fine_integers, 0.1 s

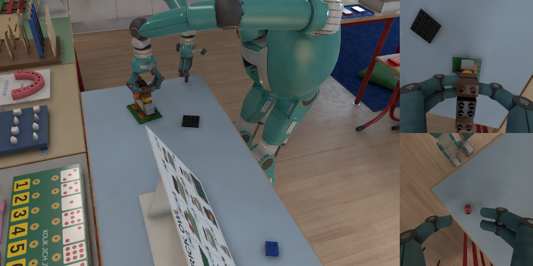R 318 -190 41, 1 -1 -100, 64 77 0, 44, tips 0 -31 129, 12 30 130, -12 30 130. L 562 -23 117, 1 1 -100, 100 10 1, 25, tips 0 23 127, 12 -19 130, -12 -19 130. Base. Camera 879 966 804, -37 -66 -65, -89 46 3
31754,-19010,4137,10724,29402,-24,4362,0,-3089,12917,1152,2983,13045,-1151,2985,13019,56224,-2309,11655,-21052,-23258,-226,2524,0,2309,12750,1151,-1907,12987,-1152,-1944,12993,0,0,0

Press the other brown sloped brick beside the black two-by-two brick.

31727,-19010,4024,10729,29420,-33,4414,0,-3105,12886,1151,3090,13056,-1152,3092,13030,56294,-2329,11468,-20969,-23306,-322,995,0,733,12036,1151,-496,12350,-1151,-528,12385,16,11,0
